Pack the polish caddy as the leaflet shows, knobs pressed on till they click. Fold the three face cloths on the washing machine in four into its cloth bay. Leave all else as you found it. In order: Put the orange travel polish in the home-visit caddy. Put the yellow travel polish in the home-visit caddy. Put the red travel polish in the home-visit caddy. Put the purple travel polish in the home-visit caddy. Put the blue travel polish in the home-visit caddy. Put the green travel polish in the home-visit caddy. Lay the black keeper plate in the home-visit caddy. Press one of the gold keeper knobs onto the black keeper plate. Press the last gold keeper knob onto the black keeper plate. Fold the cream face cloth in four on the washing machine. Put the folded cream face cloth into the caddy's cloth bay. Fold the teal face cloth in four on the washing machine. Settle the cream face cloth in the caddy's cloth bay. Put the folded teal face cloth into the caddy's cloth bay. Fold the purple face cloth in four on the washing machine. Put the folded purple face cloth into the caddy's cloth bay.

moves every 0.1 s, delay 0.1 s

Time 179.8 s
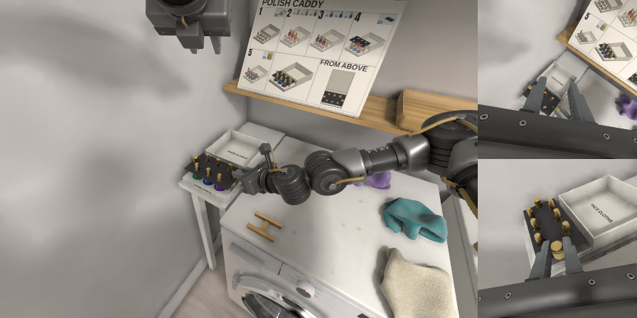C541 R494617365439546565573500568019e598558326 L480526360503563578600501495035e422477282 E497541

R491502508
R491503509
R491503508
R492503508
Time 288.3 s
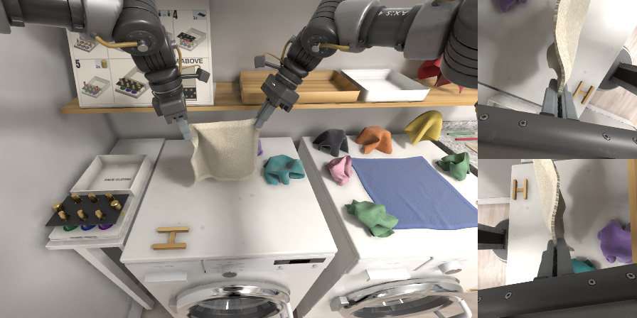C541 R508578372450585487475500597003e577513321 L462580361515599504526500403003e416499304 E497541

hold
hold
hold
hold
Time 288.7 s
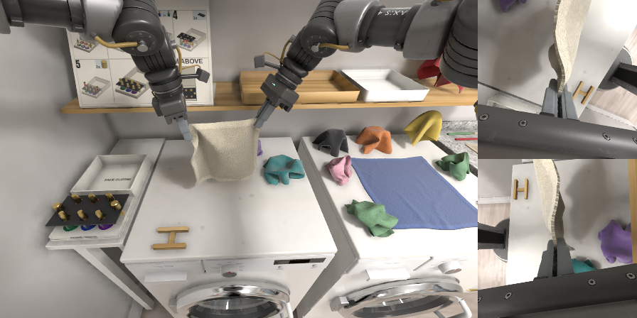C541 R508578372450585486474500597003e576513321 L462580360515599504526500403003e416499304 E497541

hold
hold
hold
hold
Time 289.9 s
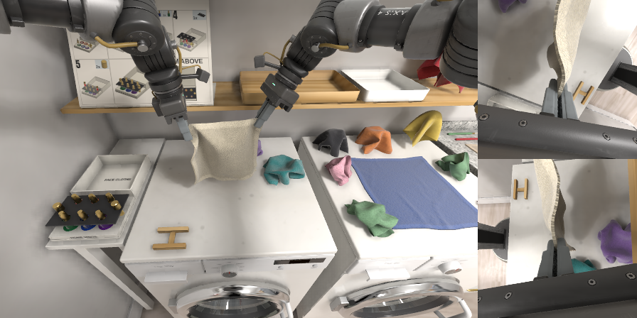C541 R508578372450585486474500597003e576513321 L462580361515599504526500403003e416499304 E497541

hold
hold
hold
hold
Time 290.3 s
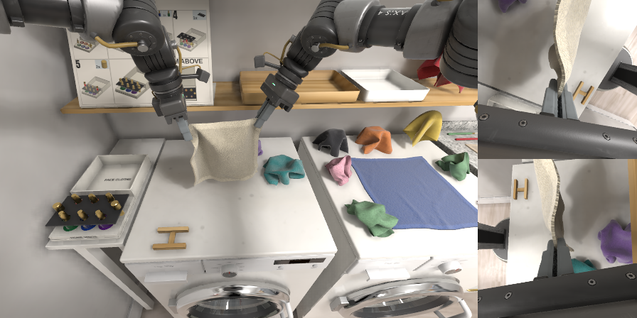C541 R508578372450585486474500597003e576513321 L462580361515599504526500403003e416499304 E497541

hold
hold
hold
R501504496 L500504496499500502500
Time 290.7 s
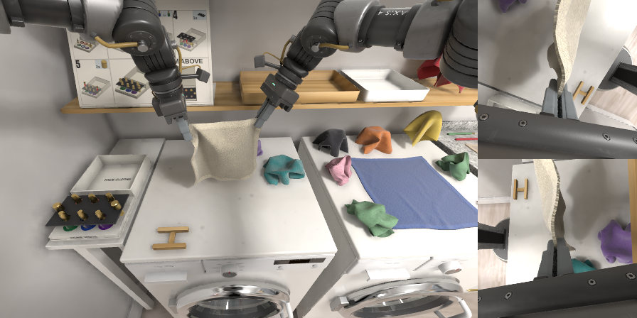C541 R508578372450585486474500597003e576513321 L462580361515599504526500403003e416499304 E497541

R502508492 L500508492499500504500
R504512489 L502512488499500505500
R504512488 L503512487499499505500
R504513486 L502513486498499505500
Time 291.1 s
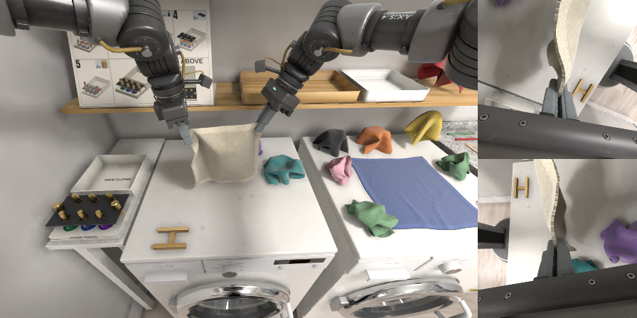C541 R509580370450586486474500597003e580513321 L463583358511599503526500403003e417499304 E497541

R504513485 L502514486499500505500
R504515485 L502515484499500504500
R505516484501500501500 L503516482500500504500
R505517482502500501500e520505496 L503517481501500504500
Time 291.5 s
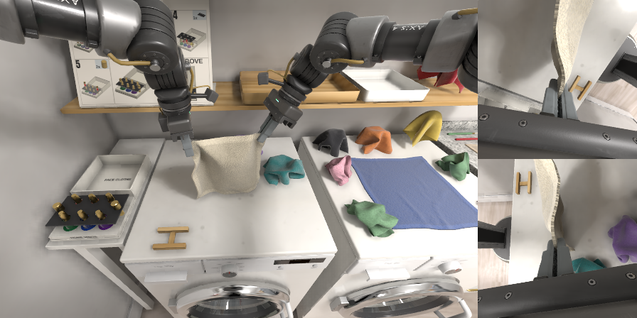C541 R510586365450585487474500597003e586516320 L464589352504600501526500403003e419499305 E497541

R506518480503500501500 L504518481502500504500
R506519479503499501500 L504519479502499504500
R506520479503499501500 L504519479502499504500
R506519479503500501500 L505520478503500504500
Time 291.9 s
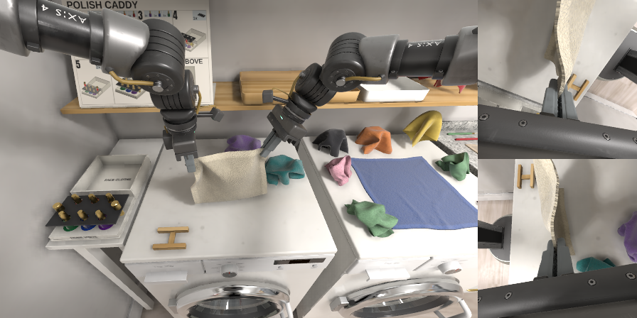C541 R513593357449585490474496597003e594519319 L465596345499600503526503404003e420500306 E497541

R506519479504500501500 L505520478503500504500
R506519478 L505519478
R505518479503499501500 L505517479502499502500
R505517480 L505517480502500501500
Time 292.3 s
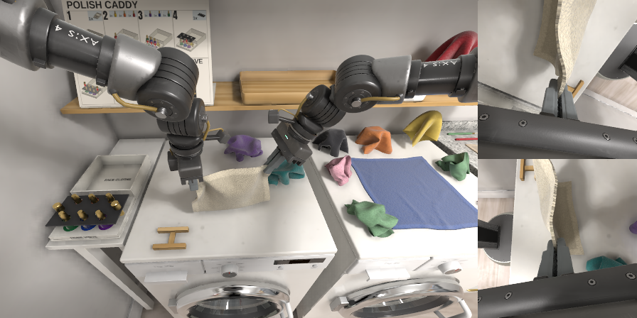C541 R515601349448585493474492596003e602522317 L467604336494600506526508404003e422502308 E497541

R505517480502500500500 L505517480502500501500e509503503
R506516480502500500500 L505516481502500500500
R505516480 L505515481502500500500
R505515481502500501500 L505515480502500500500
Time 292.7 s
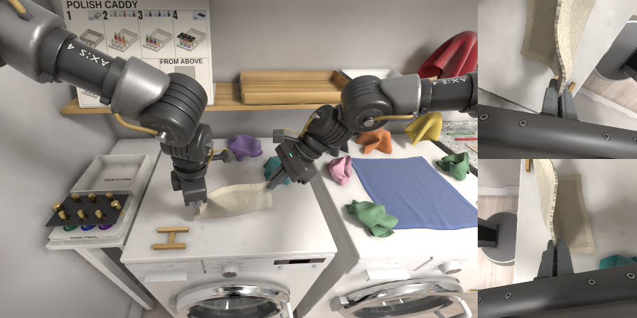C541 R517608341447585495474489596003e607526316 L469610328492599509526511404003e426504309 E497541

R504515481 L505515481
R505514481502500500500e508506497 L505514481501500501500
R505514481e507505498 L505514481
R505514481e507507498 L504514481502500500500
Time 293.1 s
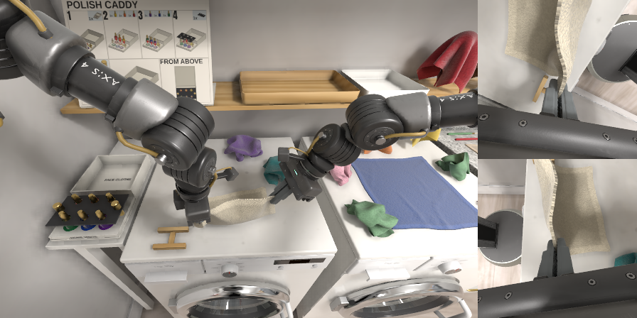C541 R519614333447585497474487596003e611530315 L471616321492599511526513404003e430507311 E497541

R505514481501500501500e507510498 L504514481
R505513481 L505513482
R505512483 L505511483
R503508489 L503507489
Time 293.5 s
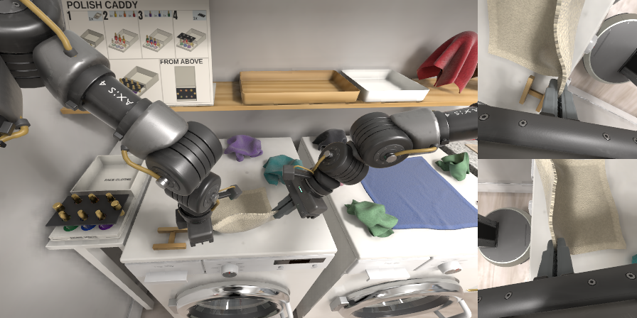C541 R521620326446584499474485596003e614533314 L473622313492599513526514404003e436510313 E497541

L501503495
hold
hold
hold
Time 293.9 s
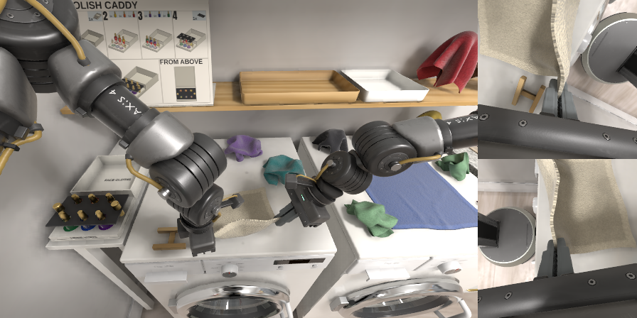C541 R522622323446584498475485596003e614535314 L474624310492599513526514404003e438512314 E497541

hold
R499500506497500499500 L498500506497500500500
R497500512493500498500 L497500512493500499500
R496500517491500497500 L496501517491499497500
